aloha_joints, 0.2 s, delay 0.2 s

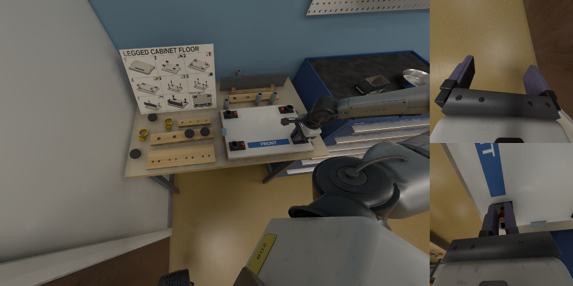R joints 57 127 -101 132 -100 47 -39, 121 -543 911, 4 3 -100, 71 -70 0, 14. L joints 24 -10 138 47 5 9 140, 78 362 393, -31 44 -84, 93 31 -19, 94. Torso joints 340. Base. Head -51 62. Camera 200 -50 1470, 30 -37 -88, -78 -63 0
[0.421, -0.179, 2.413, 0.820, 0.093, 0.163, 2.436, 1.00, 1.002, 2.212, -1.762, 2.311, -1.738, 0.824, -0.680, 0.15, 0.340, 0.000, 0.000, 0.000, -0.893, 1.081]

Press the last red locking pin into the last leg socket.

[0.421, -0.179, 2.413, 0.820, 0.093, 0.163, 2.435, 1.00, 1.004, 2.209, -1.770, 2.306, -1.738, 0.816, -0.681, 0.08, 0.340, 0.000, 0.000, 0.000, -0.891, 1.081]
